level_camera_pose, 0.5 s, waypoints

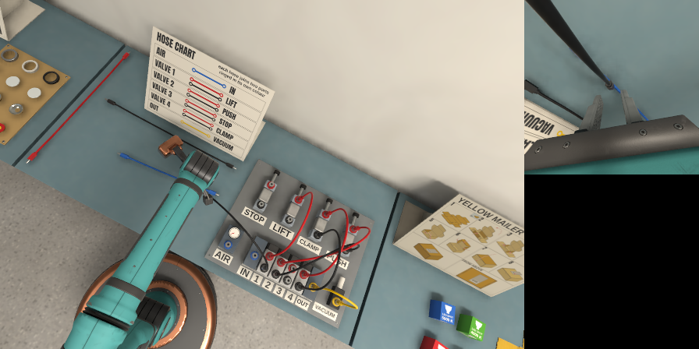R -90 911 267, -19 97 16, -73 -2 -69, 33. Base. Camera 961, 16 94 31, 99 -17 0
R477728317481597516427498431033 B500500500

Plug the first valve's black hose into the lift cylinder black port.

R479733315481597516427498431032
